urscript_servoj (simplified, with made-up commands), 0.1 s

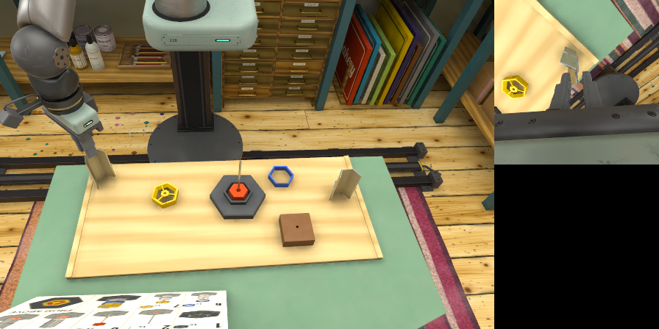R joints 15 39 -5 99 5 43 20, 549 -173 851, 0 0 -100, -67 -74 0, 16. Torso joints 491. Camera 1034 85 1401, -61 9 -78, 8 100 5
servoj([0.2605, 0.6787, -0.0910, 1.7232, 0.0842, 0.7460, 0.3431])
rq_move(219)
set_torso([0.491])

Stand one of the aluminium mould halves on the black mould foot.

servoj([0.2607, 0.7097, -0.0890, 1.7299, 0.0894, 0.7093, 0.3448])
